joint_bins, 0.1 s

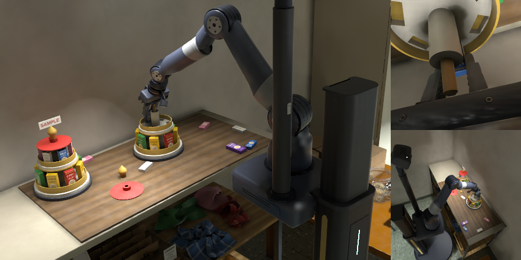R joints -20 45 76 -13 29 23, 655 184 169, 51 6 -86, -12 99 0, 27. Torso joints 588. Base. Camera -922 1008 890, 76 -50 -42, -57 -82 -6

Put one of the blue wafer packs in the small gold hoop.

128 128 128 128 128 128 51 128 128 128 128
